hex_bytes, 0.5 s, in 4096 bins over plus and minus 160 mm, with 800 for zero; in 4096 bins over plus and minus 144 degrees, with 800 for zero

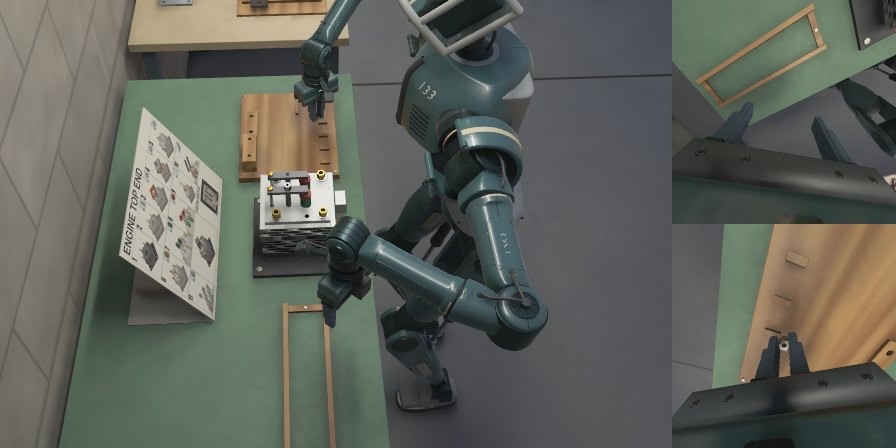R -43 1344 1432, 0 100 1, -81 0 -58, 13. L 26 1170 727, 0 100 1, 61 -1 79, 82. Base. Camera 1382, 1 79 62, 100 -1 0

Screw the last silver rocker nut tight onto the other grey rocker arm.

BA0BF44AE7FB7FD5D9EEA800800800800800800417800800800
